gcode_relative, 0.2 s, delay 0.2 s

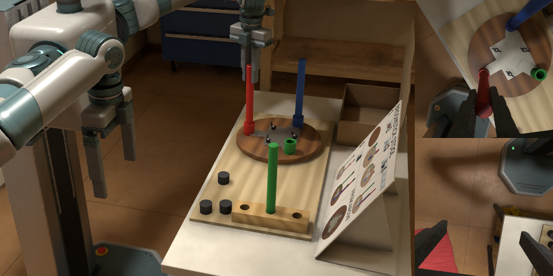R 329 -390 330, 0 1 -100, 2 100 1, 128. L 451 347 237, 0 0 -100, 93 -38 0, 23. Base. Camera 776 -1237 944, -25 83 -50, 96 27 -2

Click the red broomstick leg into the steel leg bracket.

T2 G91 G1 X0.0 Y-0.8 Z5.9 A0.0 B0.0 C0.0 S0.0
